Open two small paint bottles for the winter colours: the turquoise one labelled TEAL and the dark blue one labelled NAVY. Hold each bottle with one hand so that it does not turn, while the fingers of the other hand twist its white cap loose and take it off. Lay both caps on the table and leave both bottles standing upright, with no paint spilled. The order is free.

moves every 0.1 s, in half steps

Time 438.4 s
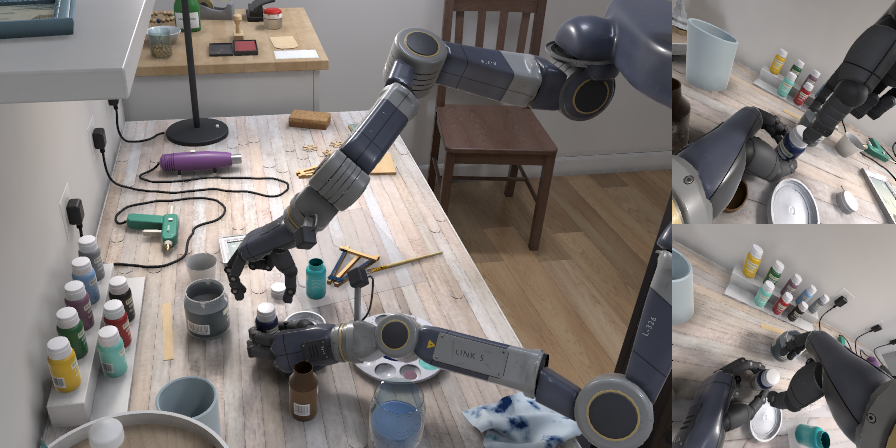C531 R474662465500600499403500524057t515513624i524585625m506586625r490540566l479539559e535588528 L474681463445541573581502559029t515476625i524432626m506432625r490457556l478459551e592661404

R502498500502574500500t500505500i500488500m500488500
R500498500502574500500t500503500i500495500m500495500
R502500500500560500500t500502500i500495500m500495500
R504500500500530500500m500496500
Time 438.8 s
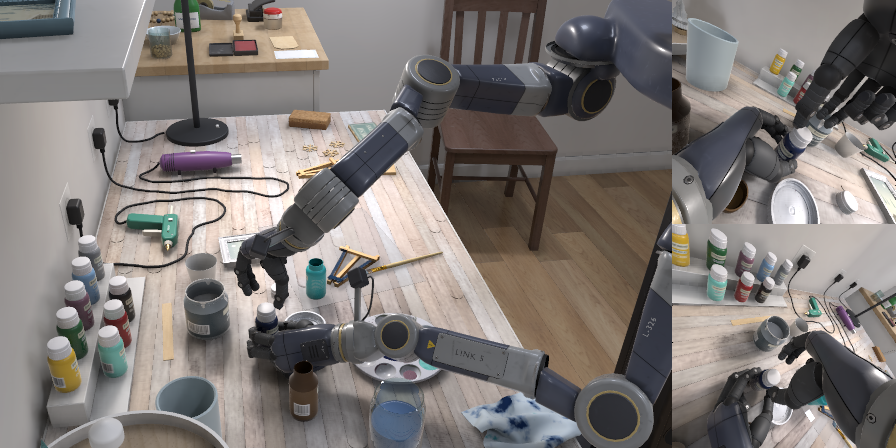C531 R474662464500600500425500566043t515518624i524576626m506577625r490540566l479539559e538595512 L474681463446541573581502559029t515476625i524432626m506432625r490457556l478459551e592661404

R504506502t501510498i500493499m500493498r500500499l500500499
R502522504t500501500i500499500m500498500r500501500l501500500e503508492
R500534502r500501500
R502530500m500502501r500500501l500500501
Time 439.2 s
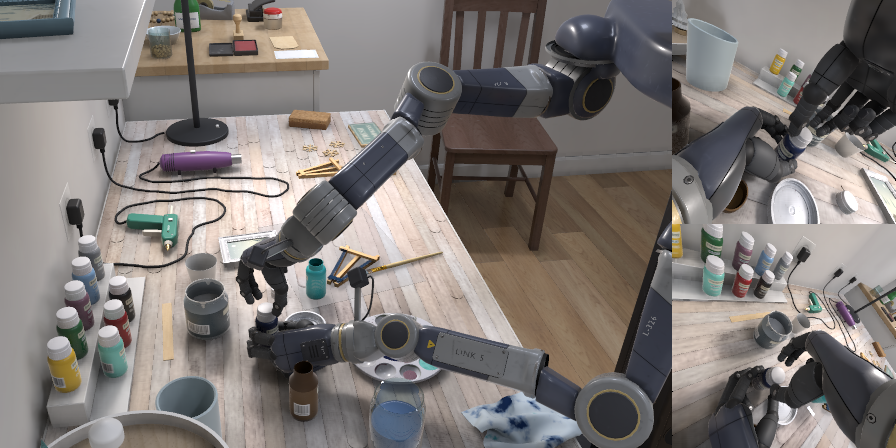C531 R474668464500600500426500567038t515520624i524574625m506574625r490541566l479539559e539597509 L474681463445541573581502559029t515476625i524432626m506432625r490457556l478459551e592661404

R502522500
R502512502
R502506502
Rr500500499
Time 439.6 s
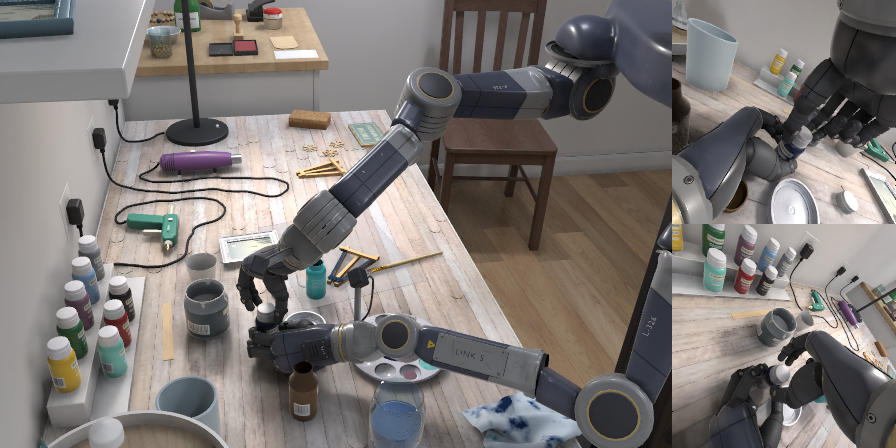C531 R474670465500600500425500567040t515519624i524574626m506574625r490540567l478539560e539599509 L474681463445541573581502559029t515476625i524432626m506432625r490457556l478459551e592661404

hold
Rt500504500i500496500m500497500
Rt500505500i500495500m500495500
Rt500505500i500495500m500495500
Rt500504500i500494500m500495500
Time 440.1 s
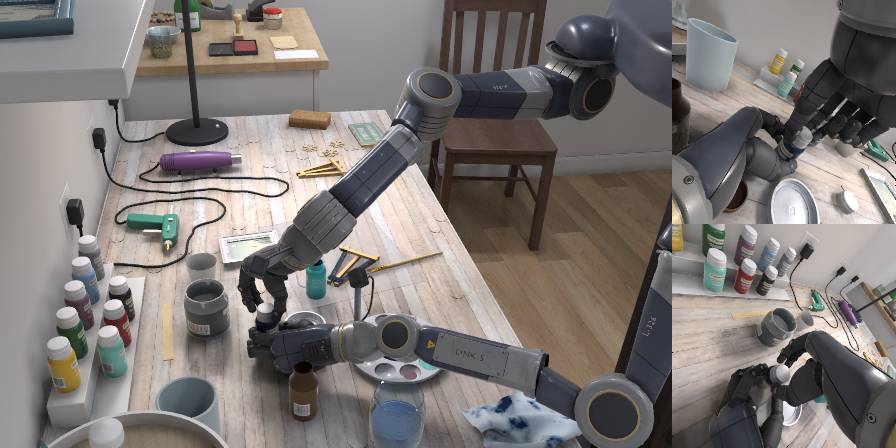C531 R474670464500600500425500567030t515524624i524569626m506569625r490540566l478539560e539599509 L474681463445541573581502559029t515476625i524432626m506432625r490457556l478459551e592661404

Rt500504500m500495500
Rt500504499i500498499m500498499
Rt502524492i499490496m500490495r500500498l501500498
Rt505541481i497480492m499482491r500500497
R502498502500498500500t506547474i497476490m499478489r500500497l501500497
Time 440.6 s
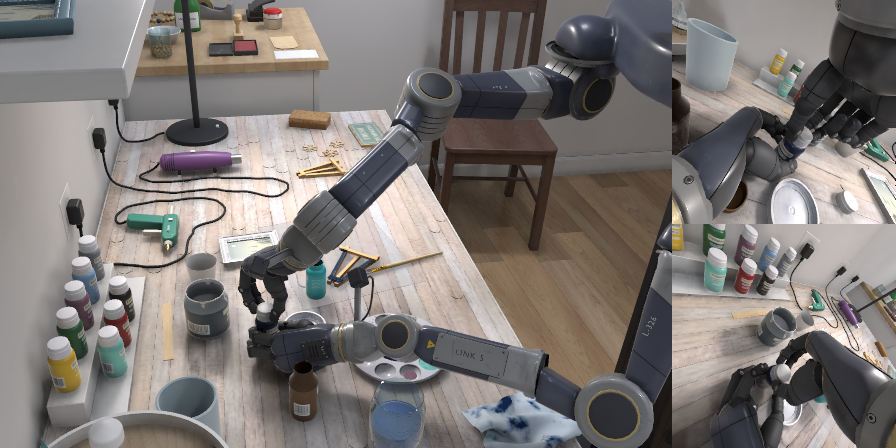C531 R474670464500600500425500566022t516528624i524565624m506567624r490540564l479539558e539599509 L474681463446541573581502559029t515476625i524432626m506432625r490457556l478459551e592661404

R502498502500472500500t507548472i496475490m499476488r500500497
R502498502500444500500t506546474i496476490r500500497l501500497
R502498504500430500500t503541478i496478491m500479490r500500497e480470578
R502498504500426500500t499535484i499481494m501484493r500500497l500500498 Lt500474492m500511496
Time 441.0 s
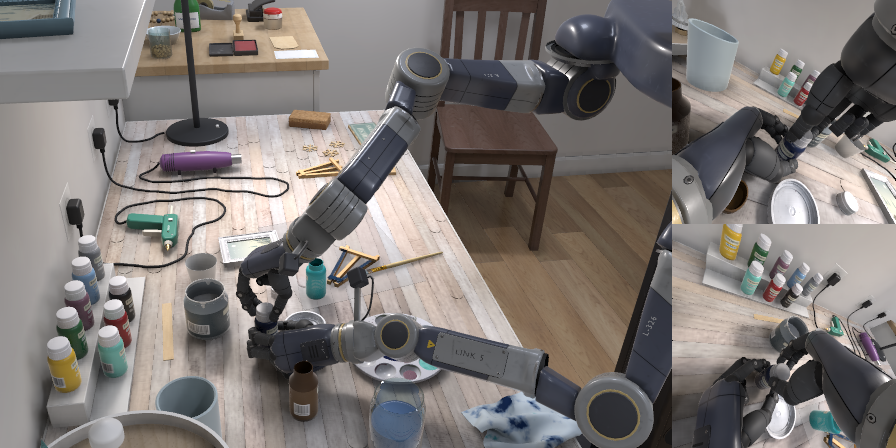C531 R474670464500600500407500538021t522529623i523566625m504565624r490540561l479539555e535594520 L474681463445541573581502559029t516477625i524432626m506432625r490457556l478459551e592661404

R502498502498424500500t494529488i499485495m501488495r500500497l500500498
R502498500498428500500t490523492i499487497m501492497l500500498e493494570
R502498498498452500500t485517494i499490497m501496498r500501498l500501498 Lt497473491
R500498502500482502500t483513496i499492498m501498499
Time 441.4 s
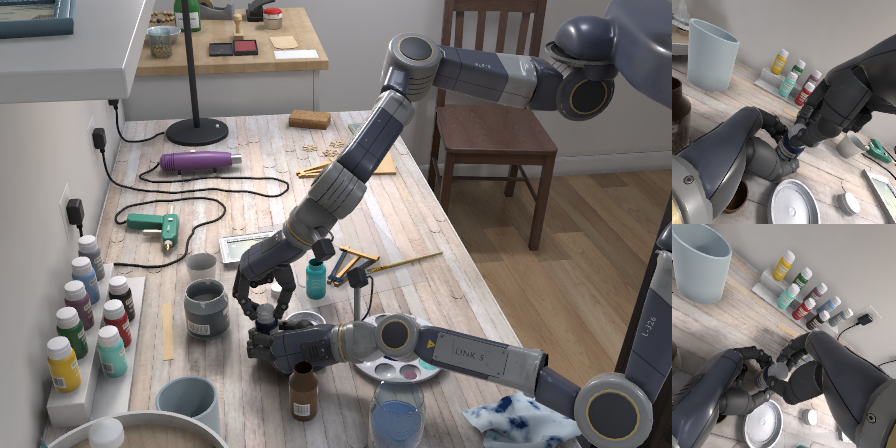C531 R474670465500600500400500491021t526529623i524567625m505563624r491540558l479540553e534592534 L474681463445541573580502560029t518477625i524433625m507434624r490457556l478459551e592661404

Rt484512496i499493498m501500499l500501499 Lt496471491
R502498500i499490497r499501499l500501499 Lt496470490
Rt492513496i500491497m501498499
Rt496505499i500496499m500498500r500501500 Lt495472491
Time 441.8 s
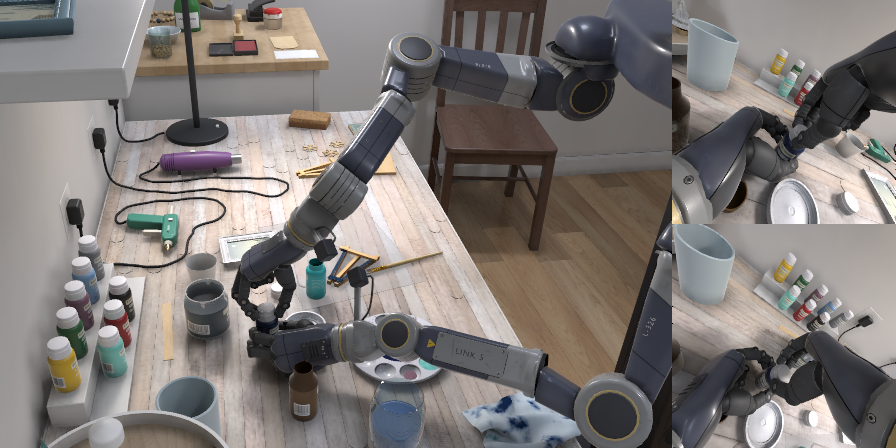C531 R474670464499600500401499490023t520528624i524565624m506566624r490541557l478541551e534592534 L474681463445541573580502560029t516477625i524433625m507433624r490457556l478459551e592661404

Rt503499500i500503501m500498500r501499501l500499501 Lt496473492i499512497m499510498
Rt502498500i499505501m499500500 Lt497474492i499511497m499509498
Rt501497500i500506501m500502500 Lt497476492
Rm500503500 Lt497478494i498510498m500509498
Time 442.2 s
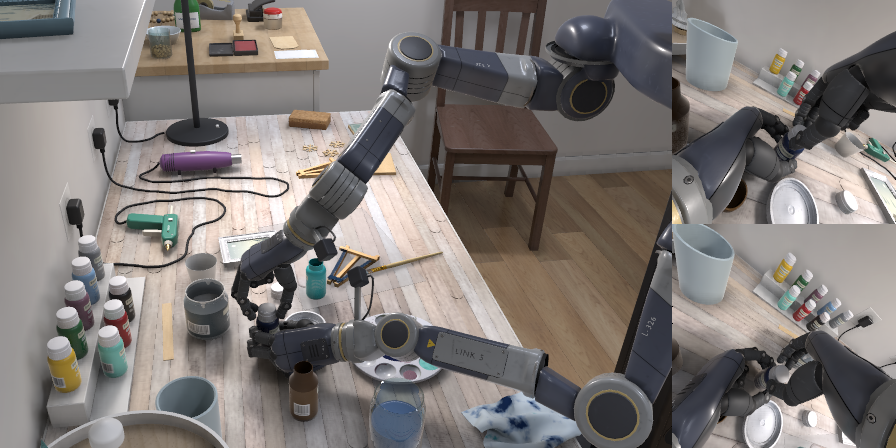C531 R474670464499600500401499490028t523524624i523570626m505566624r491540558l478540552e534592535 L475681464445541573581502559029t515476625i525433626m506432625r490457556l478459551e592661404

Rt499498500i500501500 Lt498479494
Lt498476493i498512497m500510497
Lt498478494i498511497
R502498500 Lt498480494m500509497
